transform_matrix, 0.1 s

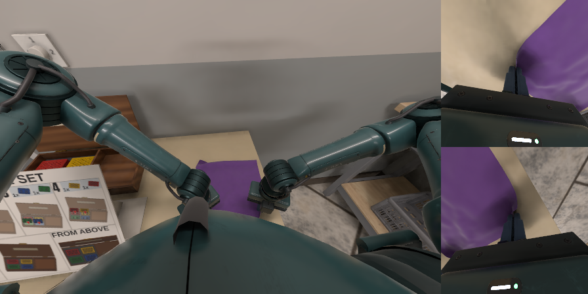R 269 -174 13, 0 1 -100, -43 -90 0, 2. L 273 25 13, 1 -1 -100, 49 -87 1, 2. Base. Head -8 48. Camera 107 -11 526, 66 -9 -74, -14 -99 0
right matrix: 0.903 -0.430 -0.003 0.269 -0.430 -0.903 0.007 -0.174 -0.006 -0.005 -1.000 0.013; gripper: 0.002
left matrix: 0.871 0.491 0.009 0.273 0.491 -0.871 -0.007 0.025 0.005 0.010 -1.000 0.013; gripper: 0.002
base: 0.000 0.000 0.000
head: -0.140 0.836

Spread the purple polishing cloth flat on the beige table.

right matrix: 0.902 -0.431 -0.009 0.268 -0.431 -0.903 0.006 -0.173 -0.011 -0.001 -1.000 0.010; gripper: 0.000
left matrix: 0.871 0.492 0.007 0.272 0.492 -0.871 -0.004 0.023 0.004 0.007 -1.000 0.011; gripper: 0.000
head: -0.139 0.836
